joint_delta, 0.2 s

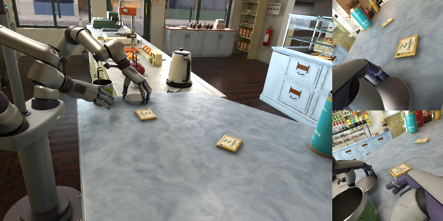R joints 4 11 98 38 40 -10, 505 -203 1064, -1 78 -63, 99 -7 -11, 106, tips 16 -12 136, 28 115 137, 6 116 138, -18 116 134. L joints -36 48 70 -40 43 39, 633 -61 1015, 0 1 -100, -96 27 0, 99, tips 17 4 137, 28 -111 138, 6 -110 138, -17 -107 134. Camera 903 -1116 1473, -10 90 -43, 99 14 6

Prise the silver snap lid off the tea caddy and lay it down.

R466528440350541604500t500500500i500500500m500500500r500499500 L497499484511515487505t500504499i500499500m500495500r499494500
